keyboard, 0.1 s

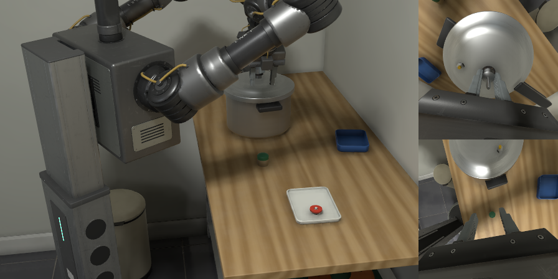R 132 617 1553, -4 94 34, 99 0 11, 48. L 139 664 1787, 0 100 0, -55 0 83, 25. Base. Camera 1702, -2 46 89, 100 4 0

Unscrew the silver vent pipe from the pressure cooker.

L> z15
